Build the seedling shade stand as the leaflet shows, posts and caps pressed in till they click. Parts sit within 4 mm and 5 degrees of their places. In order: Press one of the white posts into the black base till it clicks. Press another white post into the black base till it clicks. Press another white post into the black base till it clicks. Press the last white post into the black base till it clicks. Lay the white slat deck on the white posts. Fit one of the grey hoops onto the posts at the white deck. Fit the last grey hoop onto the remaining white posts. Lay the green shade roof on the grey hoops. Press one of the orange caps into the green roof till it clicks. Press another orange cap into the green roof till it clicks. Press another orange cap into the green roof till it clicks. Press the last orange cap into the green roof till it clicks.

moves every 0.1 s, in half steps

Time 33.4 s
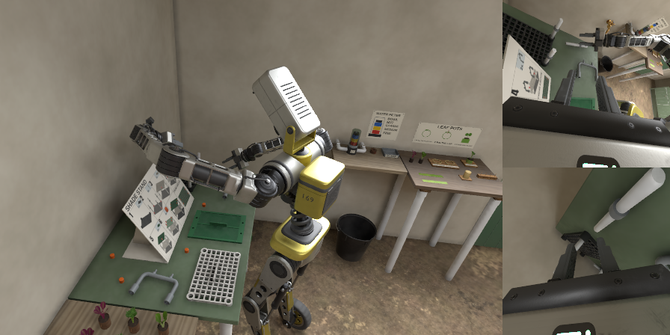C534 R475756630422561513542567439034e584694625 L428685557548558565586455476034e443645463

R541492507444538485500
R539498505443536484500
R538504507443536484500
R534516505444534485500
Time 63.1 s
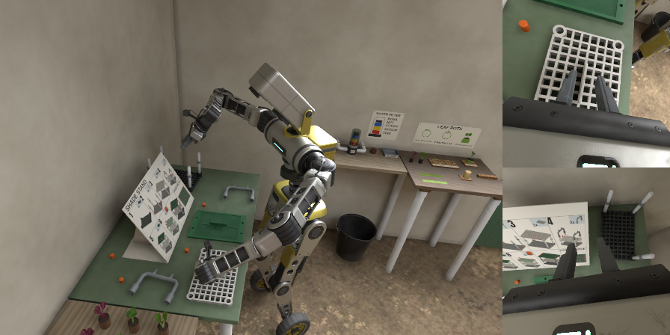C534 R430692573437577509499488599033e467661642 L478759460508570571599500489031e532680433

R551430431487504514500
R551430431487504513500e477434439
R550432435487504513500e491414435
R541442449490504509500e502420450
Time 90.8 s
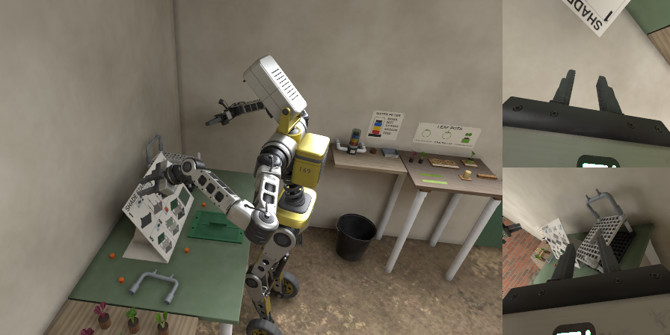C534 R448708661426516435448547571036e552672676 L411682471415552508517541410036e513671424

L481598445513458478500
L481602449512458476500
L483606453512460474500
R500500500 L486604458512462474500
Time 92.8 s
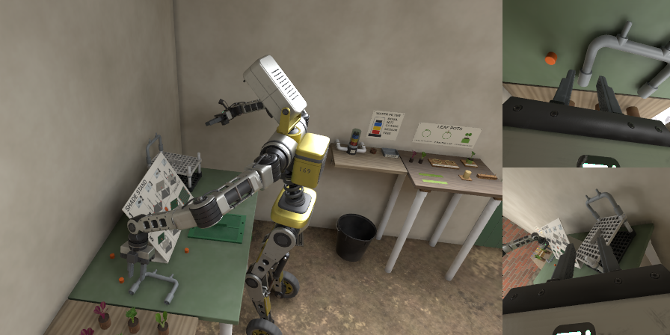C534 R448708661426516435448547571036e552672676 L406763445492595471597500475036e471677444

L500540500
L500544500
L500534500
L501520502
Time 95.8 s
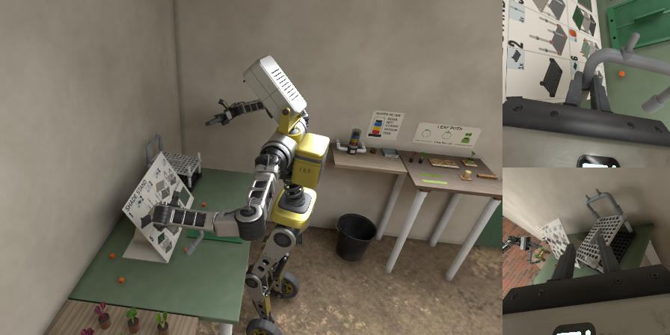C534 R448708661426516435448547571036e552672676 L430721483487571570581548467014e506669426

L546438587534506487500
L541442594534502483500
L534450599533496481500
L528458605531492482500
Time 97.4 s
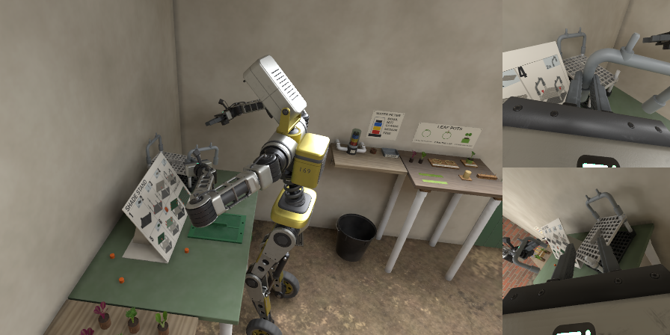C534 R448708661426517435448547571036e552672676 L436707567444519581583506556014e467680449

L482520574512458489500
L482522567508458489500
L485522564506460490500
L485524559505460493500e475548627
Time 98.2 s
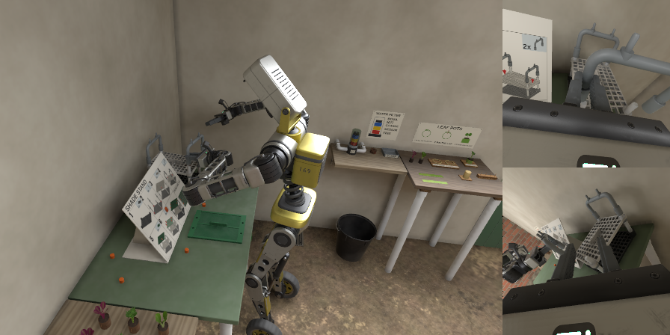C534 R448708661426517435448547571036e552672676 L430717591410523537537495593014e454702500

L497522526492468502500
L501518515492476502500e516510563
L501510506494486501500e508502538
L501504502498494501500e504500516
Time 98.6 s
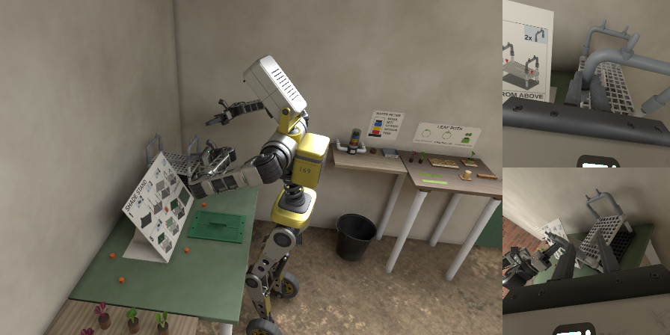C534 R448708661426516435448547571036e552672676 L430721594405524521522500598014e458706514

hold
L498500501
hold
L500500500
L500502500499500498500
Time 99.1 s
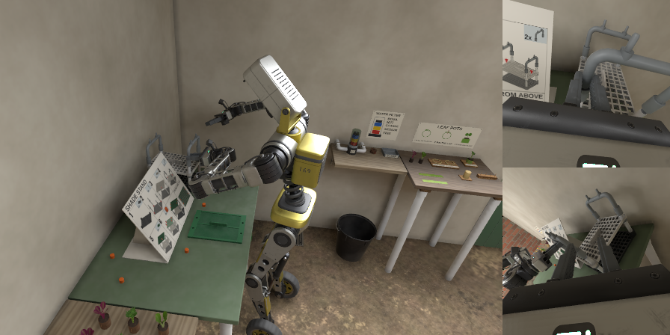C534 R448708661426516435448547571036e552672676 L430721594405524521522500598014e458706514

L498508501500502496500
L496512502499502494500
L497512499
L500512500
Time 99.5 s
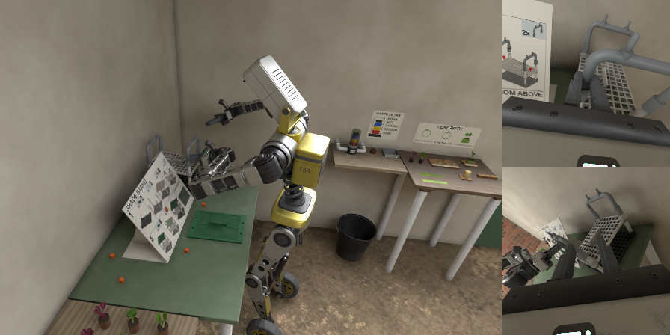C534 R448708661426516435448547571036e552672676 L430723594406527522523500597014e458706514

L500512500
L501512502
L500512500
L498510501
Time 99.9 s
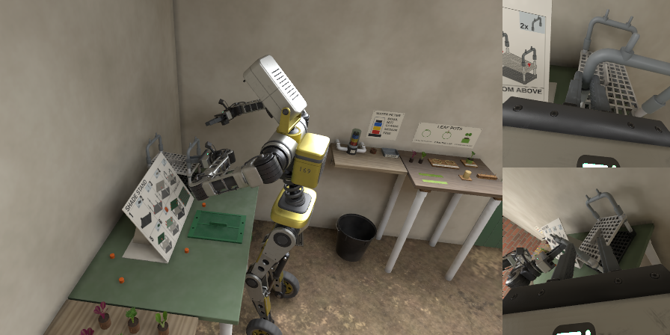C534 R448708661426516435448547571036e552672676 L430726594406527522523500597014e459707514

hold
hold
hold
L500510500
L500518500
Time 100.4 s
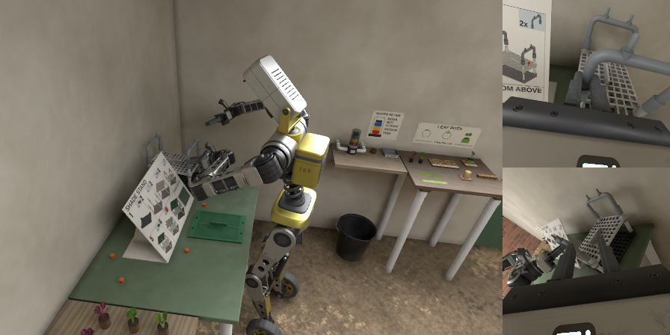C534 R448708661426516435448547571036e552672676 L430727594406527522523500597014e459708514

L500520500
L500514500
L500508500
hold
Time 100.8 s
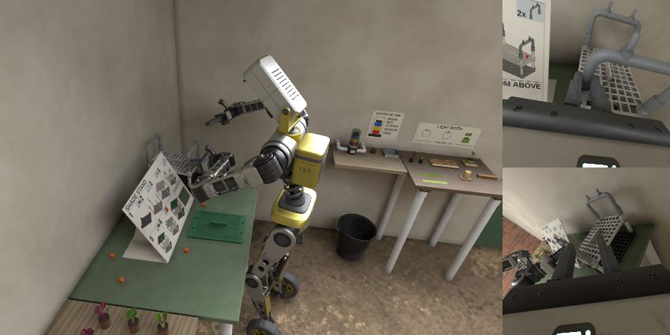C534 R448708661426516435448547571036e552672676 L430730594406526522523500597014e460709513

hold
L498502501500500500522
hold
hold
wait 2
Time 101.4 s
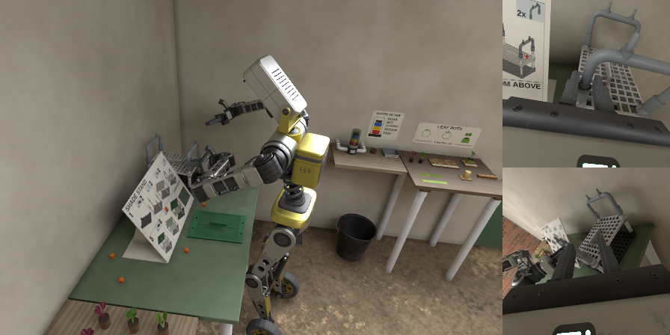C534 R448708661426516435448547571036e552672676 L430730594406526522523500597036e460709513

L500500500
L516496496500500500496
L540488491e499500503
L547490487498500492500e501500502
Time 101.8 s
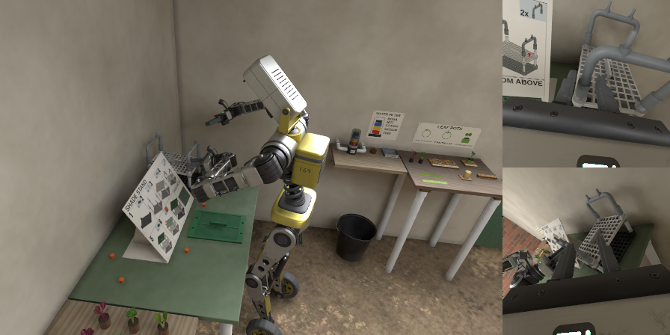C534 R448708661426516435448547571036e552672676 L434729593406526522523500597032e460710514

L535498485497500477500e500502496
L522510482495500464500e500504487
L517516480494500461500e498504483
L516518478494502462500
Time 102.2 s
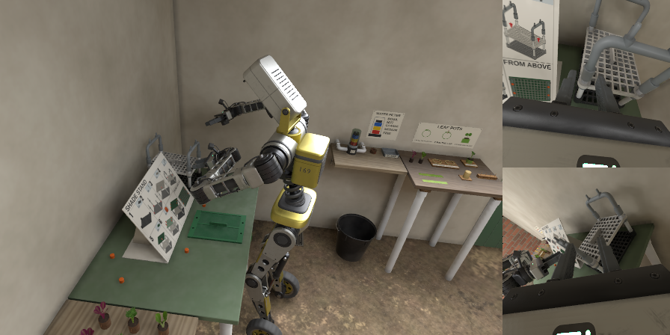C534 R448708661426516435448547571036e552672676 L440730590414547521523498597032e460710511

L515522477494504462500
L514524475494504462500
L513526473494504462500
L514530470494506462500
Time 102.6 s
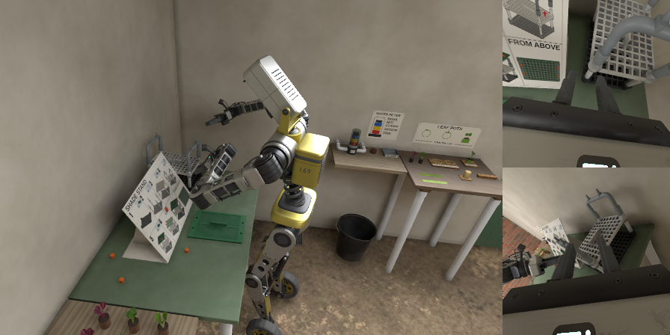C534 R448708661426516435448547571036e552672676 L443735584431570521525495597032e460712505

L515532468494506462500
L515532463494506461500e500500460
L515532463494506461500
L516534461493506463500
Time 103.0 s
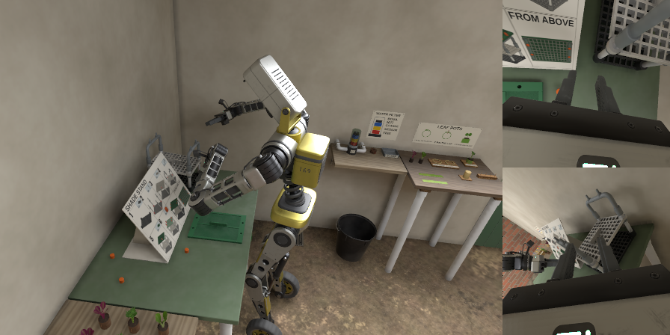C534 R448708661426516435448547571036e552672676 L446742577455587520528492596032e461713497

L517536458493508463500
L517534453493508463500
L518534451492506462500
L520534447490506462500
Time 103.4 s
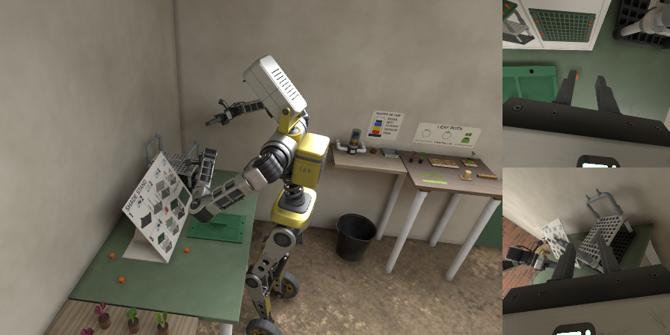C534 R448708661426516435448547571036e552672676 L450749567482597517530489595032e462714488

L523532444490506462500
L527528439488504463500
L530526435486500464500
L535520435486496462500
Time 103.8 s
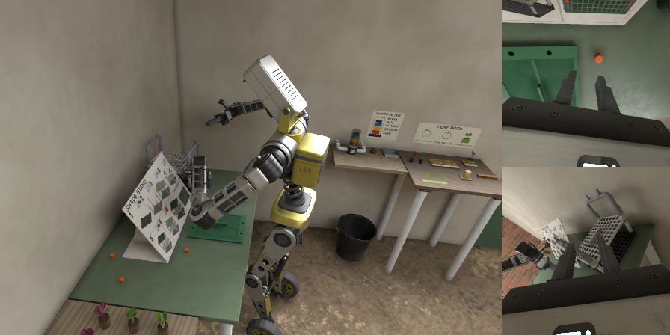C534 R448708661426516435448547571036e552672676 L456756554509599509530489595032e465714480

L540514433484494463500
L543508434484492463500e504488464
L544504435484488463500e500478460
L543500443484486463500e503482465
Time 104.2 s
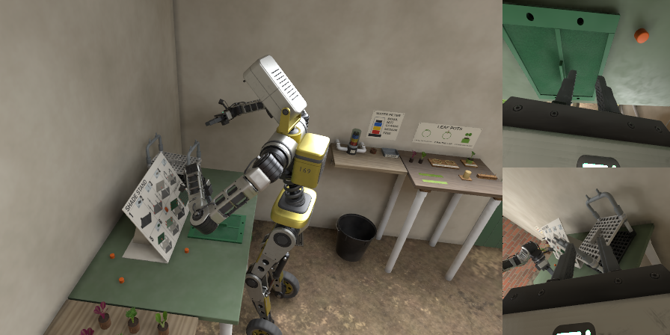C534 R448708661426516435448547571036e552672676 L464758540536593499521493598032e466712472

L542502450484486463500e502484472
L537504459486488462500e501486479
L528508468490492462500e502494490
L521510476492494466500e498494496
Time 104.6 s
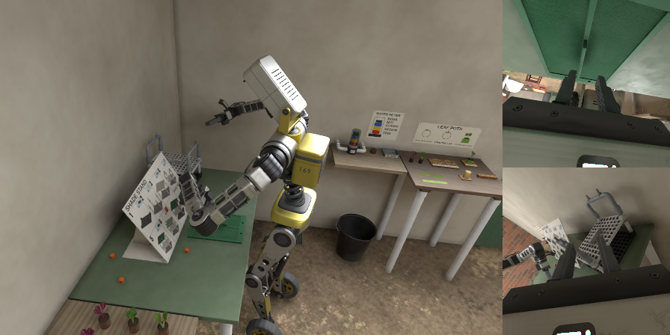C534 R448708661426516435448547571036e552672676 L472759531560580494511498599032e467709467

L514510484494496474500e495496503
L507506492496498484500e496498504
hold
hold
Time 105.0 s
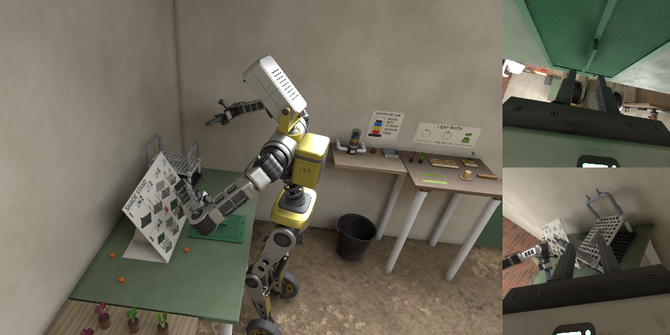C534 R448708661426517435448547571036e552672676 L474760528570571493509500600032e466709468

hold
L500522500
L500542500
L500544500
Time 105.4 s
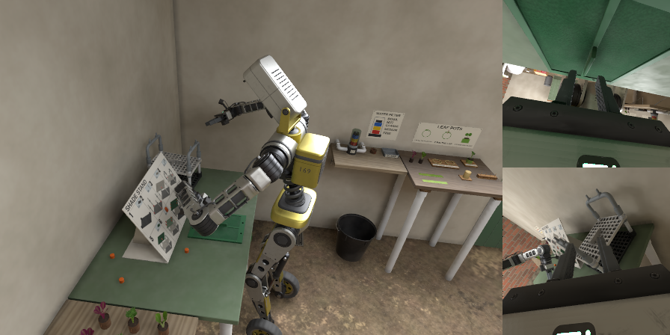C534 R448708661426516435448547571036e552672676 L474764529570571493509500600032e466710469

L500534500
L501520502
L498506501500500500500
hold
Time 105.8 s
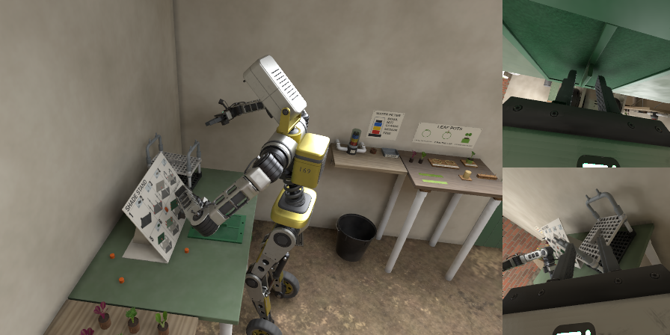C534 R448708661426516435448547571036e552672676 L474769529570571493509500600032e467712470

L500498500500500500468
hold
L500500500
hold
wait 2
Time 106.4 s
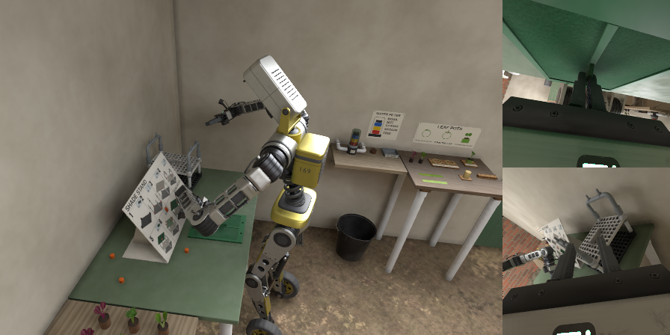C534 R448708661426516435448547571036e552672676 L474769529570571493509500600005e467712470

L497474504505504502500
L495444507511510504500
L488418517522520509500
L483406529531530513500e473460500
